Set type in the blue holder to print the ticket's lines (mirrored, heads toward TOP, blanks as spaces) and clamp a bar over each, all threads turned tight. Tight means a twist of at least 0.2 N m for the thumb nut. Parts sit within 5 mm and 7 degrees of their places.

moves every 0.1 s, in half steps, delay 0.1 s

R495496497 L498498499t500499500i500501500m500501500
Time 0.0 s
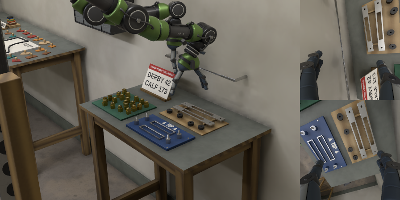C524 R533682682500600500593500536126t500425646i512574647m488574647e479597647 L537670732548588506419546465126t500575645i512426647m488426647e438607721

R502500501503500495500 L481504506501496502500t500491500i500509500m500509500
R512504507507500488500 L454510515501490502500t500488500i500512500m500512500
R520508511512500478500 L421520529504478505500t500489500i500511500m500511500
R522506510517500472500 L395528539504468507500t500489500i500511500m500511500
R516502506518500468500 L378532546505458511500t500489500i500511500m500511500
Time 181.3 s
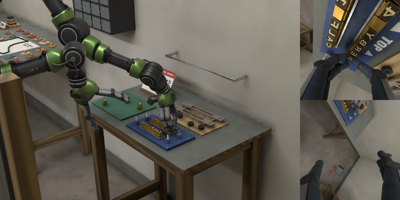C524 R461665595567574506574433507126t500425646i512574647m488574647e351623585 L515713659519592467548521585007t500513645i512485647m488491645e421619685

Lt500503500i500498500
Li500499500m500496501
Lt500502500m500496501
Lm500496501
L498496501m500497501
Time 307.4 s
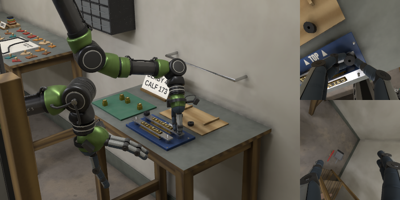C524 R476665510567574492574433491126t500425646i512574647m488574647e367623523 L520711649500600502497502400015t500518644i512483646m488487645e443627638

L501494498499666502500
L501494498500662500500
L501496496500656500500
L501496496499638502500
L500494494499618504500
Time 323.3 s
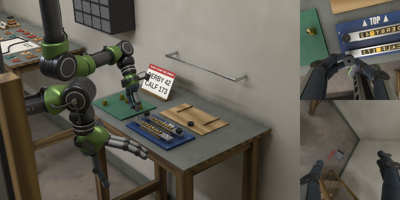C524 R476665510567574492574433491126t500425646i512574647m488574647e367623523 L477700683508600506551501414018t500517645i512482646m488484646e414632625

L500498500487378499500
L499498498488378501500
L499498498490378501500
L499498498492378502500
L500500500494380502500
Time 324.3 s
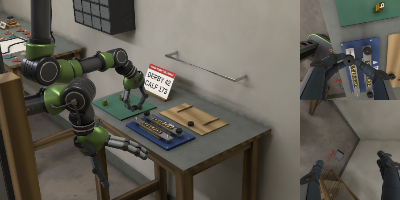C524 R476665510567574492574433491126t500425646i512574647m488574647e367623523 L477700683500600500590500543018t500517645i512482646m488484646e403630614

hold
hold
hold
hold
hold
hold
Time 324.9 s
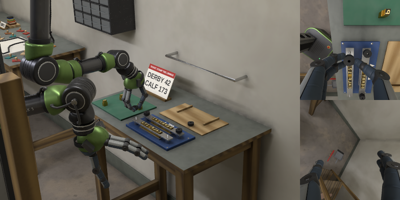C524 R476665510567574492574433491126t500425646i512574647m488574647e367623523 L477700683500600500585500553018t500517645i512482646m488484646e402629614

hold
L500502500
L500506500
L502510499
L502512499
L502514499
L501514502
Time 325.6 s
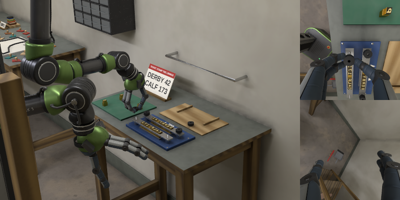C524 R476665510567574492574433491126t500425646i512574647m488574647e367623523 L478702683500600500585500553018t500517645i512482646m488484646e402630615

L500514500
L498514501
L498514501
L500514500
L500514500
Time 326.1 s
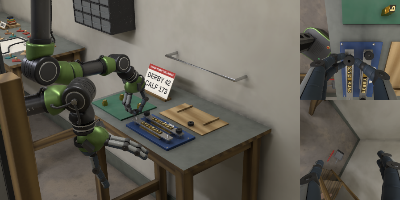C524 R476665510567574492574433491126t500425646i512574647m488574647e367623523 L478705683500600500585500553018t500517645i512482646m488484646e403630615

L500514500
L500514500
L500512500
L498512501
L498514499
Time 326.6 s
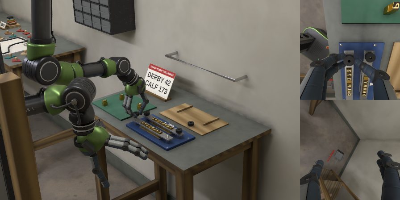C524 R476665510567574492574433491126t500425646i512574647m488574647e367623523 L478707683500600500585500553018t500517645i512482646m488484646e403630616

L498514499
L499514498
L500510500
hold
hold
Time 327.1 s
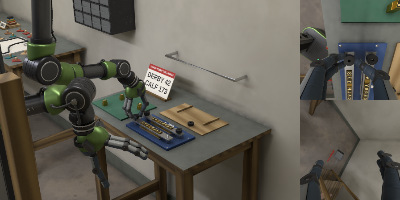C524 R476665510567574492574433491126t500425646i512574647m488574647e367623523 L478710683500600500585500553017t500517645i512482646m488484646e404630616

hold
L498502499500532500500t500491497i500509497m500507498
L496500499498564501500t500484494i500514495m500512496
L496498499498596501500t500480492i500517494m500514495
L498498499500622500500i500516494
L498498501499642498500t500481493i500514495m500512496
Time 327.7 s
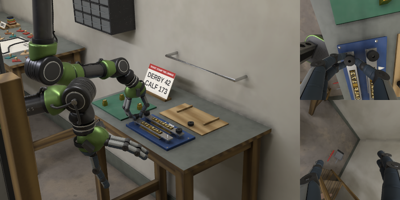C524 R476665510567574492574433491126t500425646i512574647m488574647e367623523 L478710683499600500595501530016t500517645i512483645m488486646e406630617

L498498501499656496500t500482493m500511496
L500498500499660496500t500483493i500513495m500510496
L501498502497662497500t500484493
L501498502498662499500t500485494i500513496
L501498502498662501500m500510496
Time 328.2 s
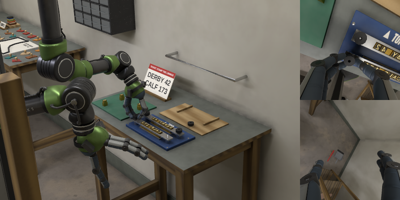C524 R476665510567574492574433491126t500425646i512574647m488574647e367623523 L477710682499600502577502436016t500517645i512482645m488485646e415632626

L502498501504662499500
L500498500515660496500
L499498498526658490500
L499498498528656490500
L501498498524658495500i500513495
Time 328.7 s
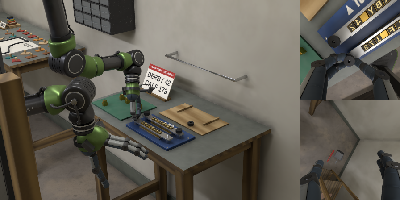C524 R476665510567574492574433491126t500425646i512574647m488574647e367623523 L476710683507599509470510405016t500517645i512482646m488485646e421631633

L504498499516660506500t500486495
L506498500507660517500i500514494
L508498500496658528500
L508498500493658533500
L508498498496658528500
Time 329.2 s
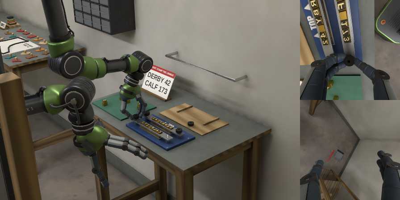C524 R476665510567574492573433492126t500425646i512574647m488574647e367623523 L476710683511599506405512470016t500517645i512482646m488485646e422631633

L505498496499660517500
L503498495502662508500
L500498494503664503500
L498498494502664501500t500483493i500511496m500508497
L498498494502664499500
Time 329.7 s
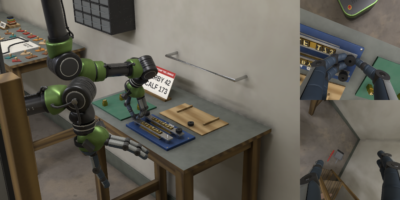C524 R476665510567574492574433492126t500425646i512574647m488574647e367623523 L478710684501600499428502569016t500519645i512484645m488487645e418632629

L498498494502664499500
L498498494504656499500t500489497i500506498m500504499
L497498497503640497500t500498500i500501500m500501500
L497498497503624497500t500501500i500499500m500499500
L498498499503602497500t500502500i500497500m500497500
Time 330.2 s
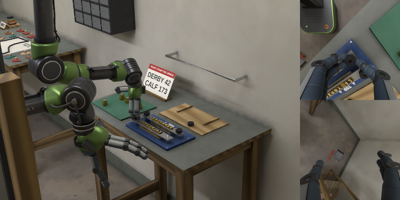C524 R476665510567574492574433491126t500425646i512574647m488574647e367623523 L478710683499600498526502597017t500520646i512484645m488487646e405631621

L500498500503568497500t500502499i500496500m500496500
L501498504t500503499i500494500m500492500
L501498502501516498500t500504500i500495501m500492501
L501500502501506498500t500503500m500493501
Lt500501500i500498501
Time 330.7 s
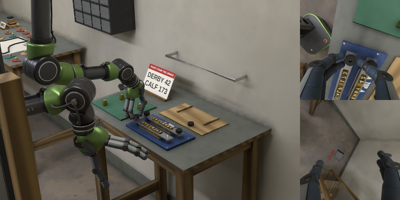C524 R476665510567574492574433491126t500425646i512574647m488574647e367623523 L478710683499600500566501575028t500525645i512478645m488480646e403630617

hold
Li500499500
L498498499500490500500m500499500
L498498499500462500500i500499500
L498496499498432501500
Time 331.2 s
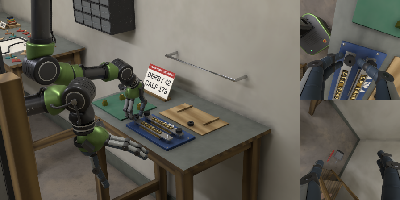C524 R476665510567574492574433491126t500425646i512574647m488574647e367623523 L477710683500600500565500576032t500526645i512476646m488476646e403630617

L500496500500404500500
L501496502502382499500
L501496504502366499500
L501496504504352499500
L501496504502344501500
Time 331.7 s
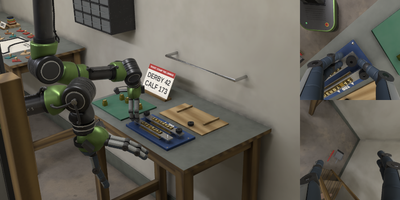C524 R476665510567574492574433491126t500425646i512574647m488574647e367623523 L477710682500600498501502600033t500526645i512476646m488476646e405631621

L501498502502340501500
L501498502501338502500
L500498500501338502500
L498498501499338498500
L495498497502342485500
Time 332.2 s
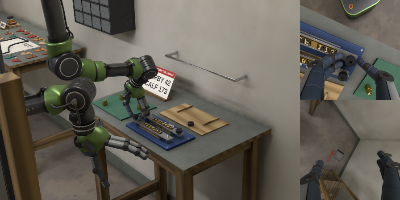C524 R477665510567574492574433491126t500425646i512574647m488574647e367623523 L478710683502600500408502538033t500526645i512476646m488476646e422631632

L494498495505344474500
L493498496506344469500
L494496495500342473500
L495496497493340483500
L498498499482340495500
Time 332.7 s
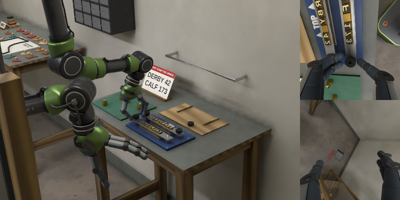C524 R476665510567574492574433491126t500425646i512574647m488574647e367623523 L477710683514598511417517447033t500526645i512476646m488476646e421631632

L501498502471342508500
L503498503467344514500
L502498501472344510500
L500498500481342506500
L497498497490340501500
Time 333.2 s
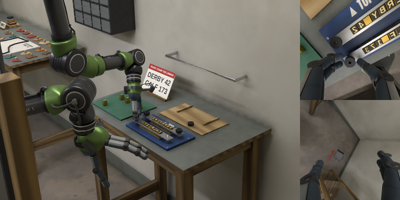C524 R477665510567574492574433491126t500425646i512574647m488574647e367623523 L478710683501600503507503400033t500526645i512476646m488476646e422631635

L497496497496338499500
L496496495498338499500
L499498496499338498500
L499498498501338498500
L500500500501344498500t500495500i500504500m500505500
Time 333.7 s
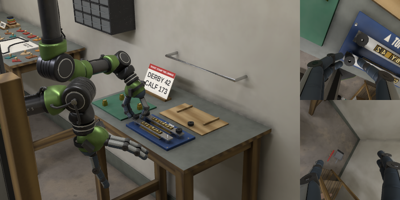C524 R476665510567574492574433491126t500425646i512574647m488574647e367623523 L477710683498600500592501461033t500526645i512476646m488476646e413632625

L500498500503360497500
L500498500503376497500t500495500i500504500
L502498499503396497500t500495500i500504500m500505500
L504498499503428497500t500501500i500504500m500505500
Lt500500499i500504500
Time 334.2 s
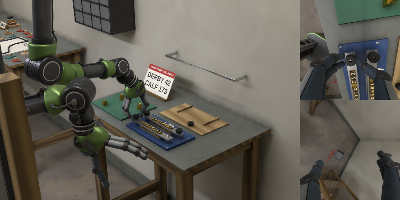C524 R476665510567574492574433491126t500425646i512574647m488574647e367623523 L477710683499600499587501550022t500521646i512481646m488482647e404630616

Lt500495498i500501499m500501499
Lt500487495i500506497m500506497
Lt500480492i500512495m500512495
L498500501t500479491i500515494m500514494
L498498499500506500500t500478490i500518493m500516493
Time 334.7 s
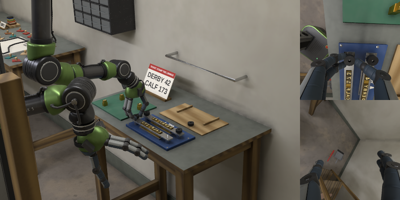C524 R477665510567574492574433491126t500425646i512574647m488574647e367623523 L478710683500600500583500556016t500517644i512483646m488485645e403630616

L496498499500534500500m500515494
L496498499500564500500
L496498499500592500500i500518493
L498498501500616500500
L498498501499634498500
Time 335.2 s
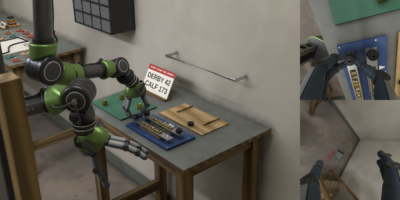C524 R477665510567574492574433491126t500425646i512574647m488574647e367623523 L478710682498600500598502519015t500517644i512483645m488487645e406630617

L498498501499648496500
L501498502499658496500
L501498502497662497500
L501498502498664499500
L502498501498664499500
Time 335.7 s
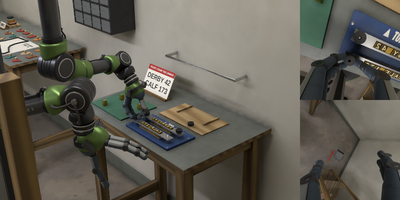C524 R476665510567574492574433491126t500425646i512574647m488574647e367623523 L477710682499600502574502433015t500517644i512483645m488487645e414632625

L502496501499664498500
L502496499511660495500
L501498498523658491500
L501498498526658490500
L503498497525660493500
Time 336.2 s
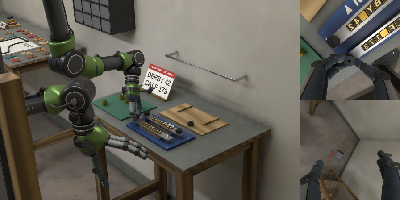C524 R476665510567574492574433492126t500425646i512574647m488574647e367623523 L476711683507599510467511406015t500517643i512483646m488486645e421631633

L503498497518662503500
L506496498508662514500i500520491
L508496500495662526500
L510496497489660534500
L509496495492660529500t500481492
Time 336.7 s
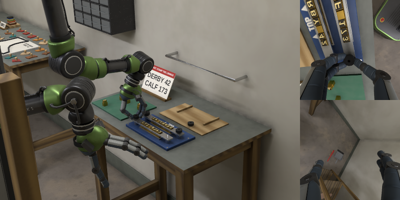C524 R476665510567574492574433492126t500425646i512574647m488574647e367623523 L476710684509599506404511475015t500516643i512483646m488486646e422631633

L507498494497660520500
L502498493498662509500t500478490i500518492
L500498492501664504500
L498498492501666502500
L498498492502666501500
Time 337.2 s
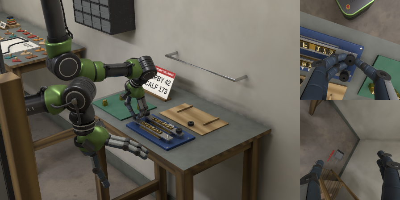C524 R476665510567574492574433491126t500425646i512574647m488574647e367623523 L478711684501600499440502580015t500518644i512484645m488488645e416632628

L498498492502664501500i500517493m500512495
L496498493502660499500t500484494i500512496m500508497
L496498495504644499500t500495498i500504499m500502499
L496498495503628497500t500501500i500499500m500499500
L497498497503610497500t500502500i500498500m500498500
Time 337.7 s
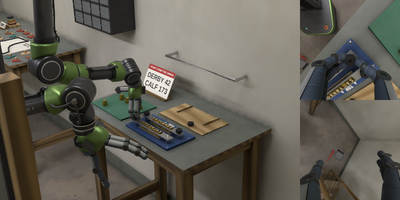C524 R476665510567574492574433491126t500425646i512574647m488574647e367623523 L478711683499600498530502595017t500520644i512484645m488487645e405631621

L498498501503578497500t500502500i500496500m500496500
Lt500502500i500496500m500495500
hold
Li500498500m500496500
Li500497500m500494501
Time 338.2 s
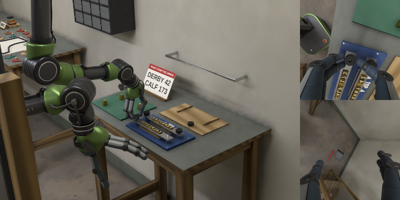C524 R476665510567574492574433491126t500425646i512574647m488574647e367623523 L478710683500600500566500575025t500523645i512480645m488483645e403630617

Lt500501501i500497501
L498498499500494500500t500502501i500497501m500495501
L498498499500468500500m500497501
L498496499500438500500
L498496501500410500500
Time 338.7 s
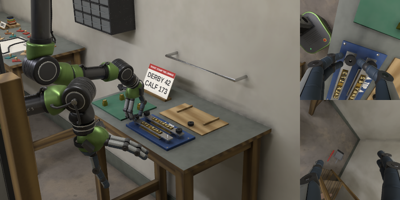C524 R476665510567574492574433491126t500425646i512574647m488574647e367623523 L477710683500600499556501583032t500525645i512476646m488476646e402630617

L501496502500386500500
L501496504502368499500
L501496504502354501500
L501496504502346501500
L501496502502340501500
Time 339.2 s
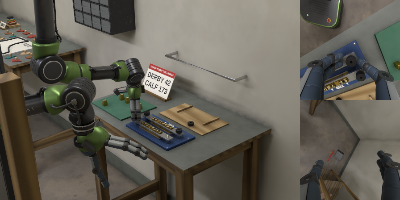C524 R476665510567574492574433491126t500425646i512574647m488574647e367623523 L477710683500600498484502599032t500526646i512476646m488476646e407631623

L501498502502338501500
L500498500501338502500
L500498500500338500500
L498498499501340487500
L495498497504344476500
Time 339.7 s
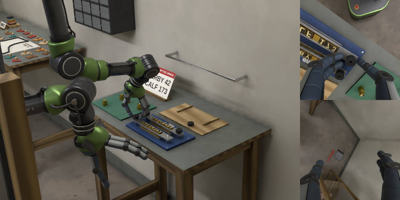C524 R477665510567574492574433491126t500425646i512574647m488574647e367623523 L478710683502600501405502532032t500526646i512476646m488476646e422631632

L493498496506344469500
L493498496502344472500
L495496497494342481500
L497498497485340492500
L500498500474342505500
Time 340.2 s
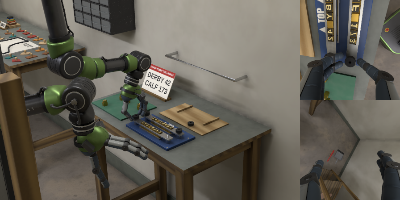C524 R476665510567574492574433491126t500425646i512574647m488574647e367623523 L477710683513598512428518433032t500526646i512476646m488476646e421631632

L502498501467344516500
L501498502468344513500
L501498502479342506500
L498498499490340501500
L497496497496338499500
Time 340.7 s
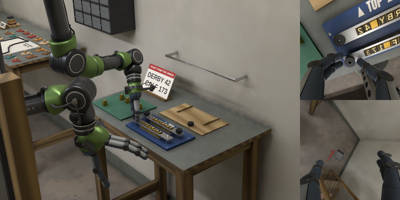C524 R477665510567574492574433492126t500425646i512574647m488574647e367623523 L478710683500600502535502406032t500526646i512476646m488476646e420631633

L498496494498338499500
L499496496499338498500
L499498496501338498500
L499500498501342498500t500496500i500504500m500504500
L500500500501356498500t500495500m500505500
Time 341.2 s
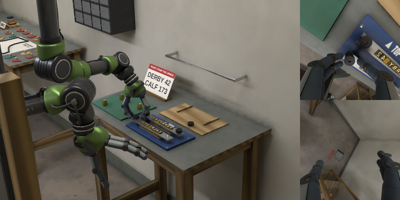C524 R476665510567574492574433491126t500425646i512574647m488574647e367623523 L477710683498600500597502477032t500526646i512476646m488476646e412631622

L500498500503372497500t500495500i500504500
L502498501503390497500t500495500i500504500m500505500
L502498499503422497500t500499500i500504500m500505500
Lt500498499i500499500m500499500
L500498500501480498500t500493498i500503499m500503499
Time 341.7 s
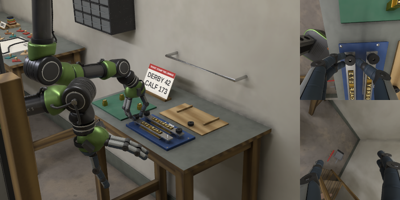C524 R476665510567574492574433491126t500425646i512574647m488574647e367623523 L478710683499600500584501554021t500521646i512482646m488483646e404630616

Lt500487495i500507497m500507497
Lt500481492i500513495m500512495
Lt500479490i500515494m500514494
Lt500478490i500516494m500515494
L498498499500504500500t500478489i500517493
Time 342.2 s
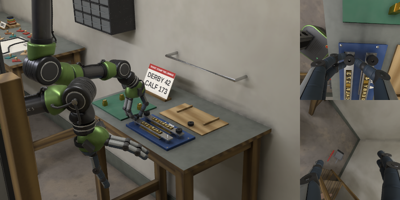C524 R477665510567574492574433491126t500425646i512574647m488574647e367623523 L478710683500600500583500556016t500517644i512483645m488485645e403630616

L496498499501530502500i500518493
L496498499501560502500
L496498499500590500500t500478490
L496498499499618498500
L498498501499638498500
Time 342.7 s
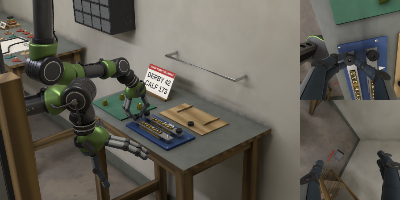C524 R477665510567574492574433491126t500425646i512574647m488574647e367623523 L478710683498600500598502521015t500517644i512483645m488487645e406630617

L498496501499652496500
L499496502499660496500
L501496502497664497500
L501496502497664497500
L502496501497664497500
